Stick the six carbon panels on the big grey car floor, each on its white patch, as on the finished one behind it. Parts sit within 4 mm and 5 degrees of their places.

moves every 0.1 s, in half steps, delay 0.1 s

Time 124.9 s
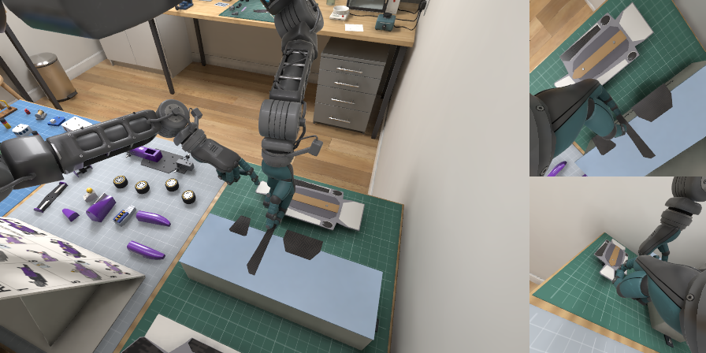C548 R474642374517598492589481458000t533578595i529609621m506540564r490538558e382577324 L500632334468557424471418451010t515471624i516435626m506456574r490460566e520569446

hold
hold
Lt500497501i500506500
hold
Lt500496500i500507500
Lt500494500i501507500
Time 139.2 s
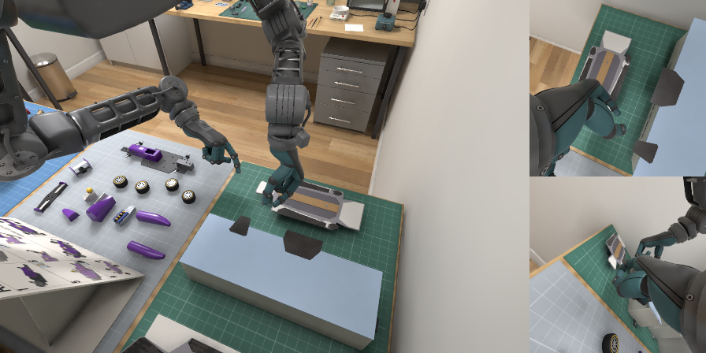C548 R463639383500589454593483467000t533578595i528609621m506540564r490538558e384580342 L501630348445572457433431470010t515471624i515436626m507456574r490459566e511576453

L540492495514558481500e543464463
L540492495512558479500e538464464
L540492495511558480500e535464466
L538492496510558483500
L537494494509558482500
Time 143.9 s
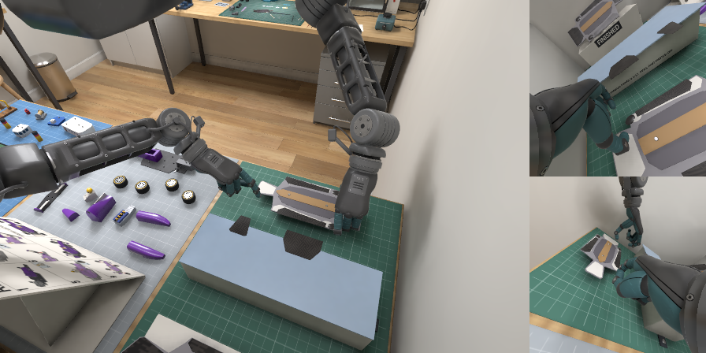C548 R477643365516598491587481454000t533578595i528609621m506540564r490538558e383576319 L539641341501600500536500593029t516486613i517428608m507456574r490459566e532555442

L497502502t501490498i501505500
L497502502503498501500t501489499
L497502502
Lt500499500
L497502502t500502499i500504498m500500499r500500499
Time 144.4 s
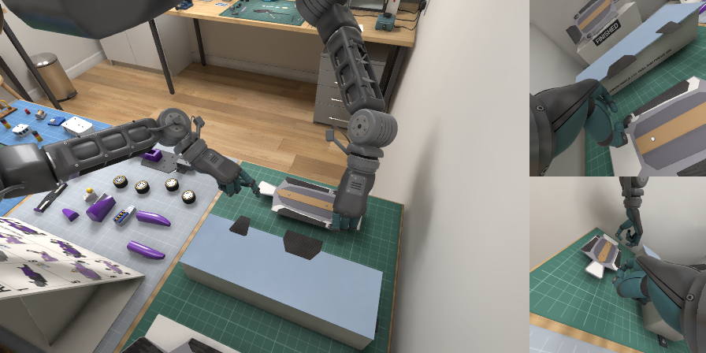C548 R477643365516598491587481454000t533578595i528609621m506540564r490538558e383576319 L539642342501600501535498594010t517472606i518437608m507456574r490459566e532555442

L497502502t501499500i500501500m499500500r500501500
L497502502502498499500t501497500
L496502501t501496500m500500501r500500501
L498506501t500499500i500501500r500499500
L498510501i500499500
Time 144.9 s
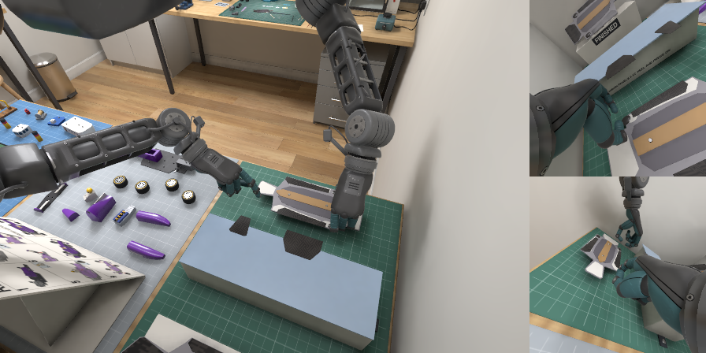C548 R477643365516598491587481454000t533578595i528609621m506540564r490538558e383576319 L538642342501600502534498594008t518470606i518438608m506456574r490460566e532555442

L498510501t500499500
L497510499
L498510501r500501500
L497510499
L498510501
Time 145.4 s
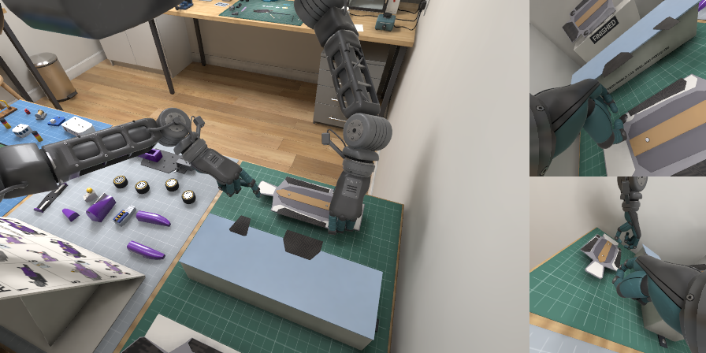C548 R477643365516598491587481454000t533578595i528609621m506540564r490538558e383576319 L537645342501600502534498594007t518469606i518437608m506456574r490459566e531556442

L498510501
L499510503
L498508501
L500508500
L500506500
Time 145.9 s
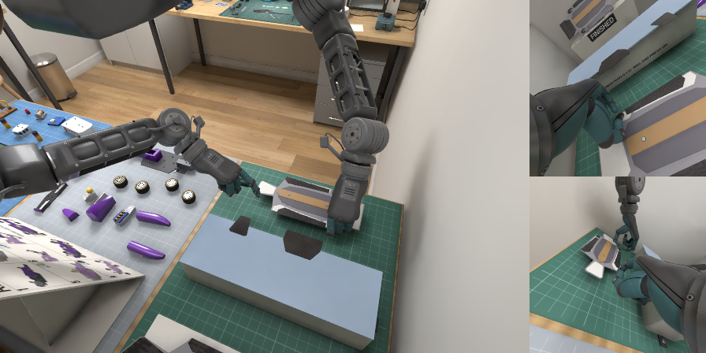C548 R477643365516598491587481454000t533578595i528609621m506540564r490538558e383576319 L537647343501600502534498594007t518468606i518437608m506456574r490460566e530558441

L500504500
L500504500
hold
hold
hold
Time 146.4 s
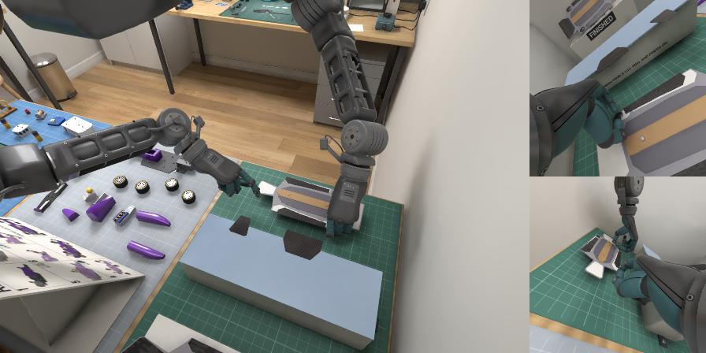C548 R477643365516598491587481454000t533578595i528609621m506540564r490538558e383576319 L537649343501600502534497594007t518468606i518437608m506456574r490460566e529558441

L499500503
L502500506
L504500509
L504500509
L503500508
L502500506
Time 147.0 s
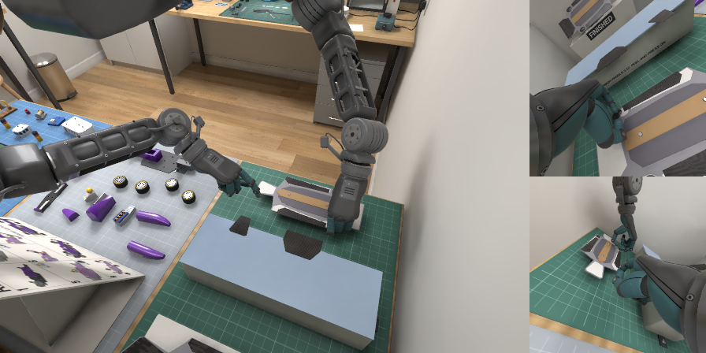C548 R477643365516598492587481454000t533578595i528609621m506540564r490538558e383576319 L537649344502600502534497594007t518468606i518437608m506456574r490460566e530558442

L503500508
L503500508
L503500508e505494504
L502500506
hold
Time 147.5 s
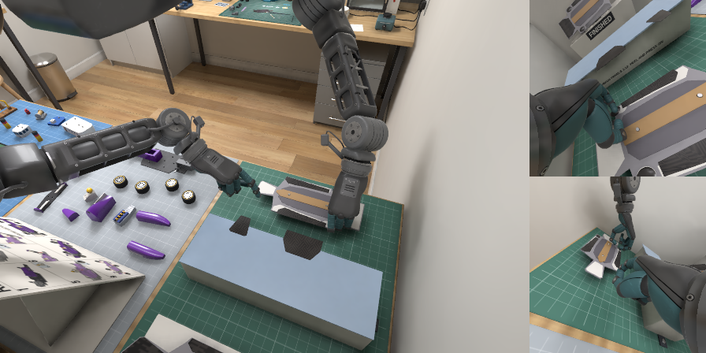C548 R477643365516598491587481454000t533578595i528609621m506540564r490538558e383576319 L538648346502600502534497594007t518468606i518437608m506456574r490460566e530558444

hold
L500500500
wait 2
L499498496
L496498491
L494498485
L493500483
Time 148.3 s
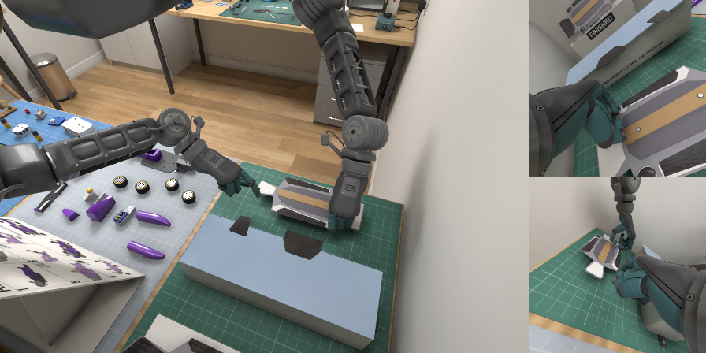C548 R477643365516598491587481454000t533578595i528609621m506540564r490538558e383576319 L538648346502600502534498594007t518468606i518437608m506456574r490460566e530557443

L494500485
L496502491
L499504496
L499506498
L499504503
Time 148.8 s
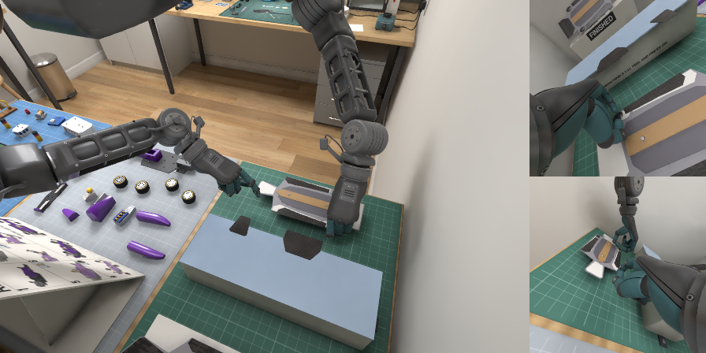C548 R477643365516598491587481454000t533578595i528609621m506540564r490538558e383576319 L537649342502600502534497594007t518468606i518437608m506456574r490460566e529558440

L503502508
L504500509
L503500508
L503500508
L502500506
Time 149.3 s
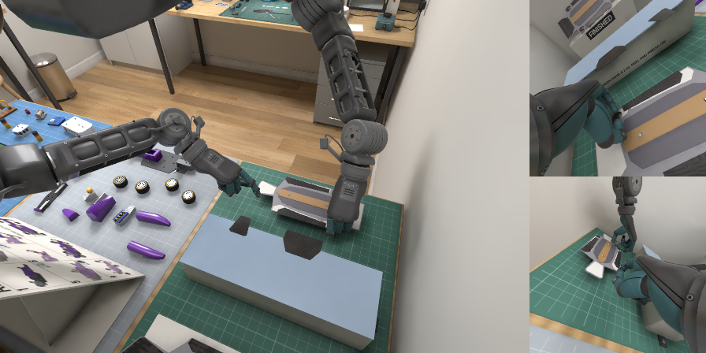C548 R477643365516598492587481454000t533578595i528609621m506540564r490538558e383576319 L537649344502600502534497594007t518468606i518437608m506456574r490460566e530558441

L501500504
hold
hold
hold
L499496498502502499500t499505500i499495500
L499494498503504498500
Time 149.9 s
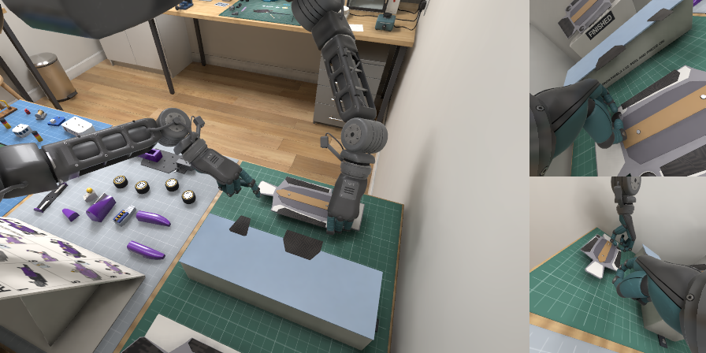C548 R477643365516598491587481454000t533578595i528609621m506540564r490538558e383576319 L537649345501600502534497594007t518468606i518437608m506456574r490460566e530558442

L496496501
L492498503503502501500
L492502503503502501500
L494502499502504499500
L497504499
